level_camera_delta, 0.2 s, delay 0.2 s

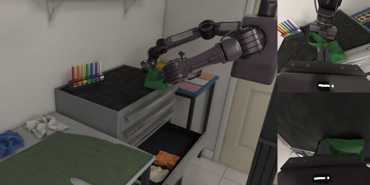R 88 567 1482, -17 84 -52, 70 47 54, 0. L 182 489 1457, -72 51 47, 68 39 62, 3. Base. Camera 1545, 3 39 92, 100 -7 0

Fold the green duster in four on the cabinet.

R500502500500500500500 L503502504496503503498 B500500500
